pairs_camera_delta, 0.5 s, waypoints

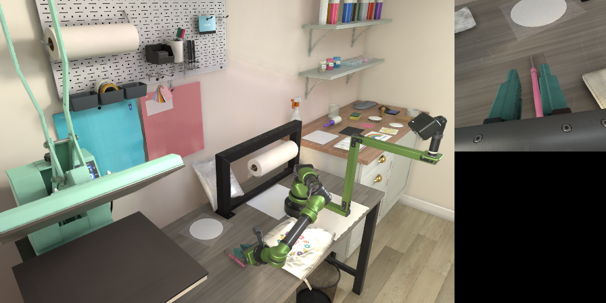R 51 394 1274, -55 15 82, 77 -28 57, 26. Camera 1721, -2 -91 -41

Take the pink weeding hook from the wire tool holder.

position x=+7 y=+58 z=+20 rotation rx=+0.0 ry=-0.1 rz=+0.1
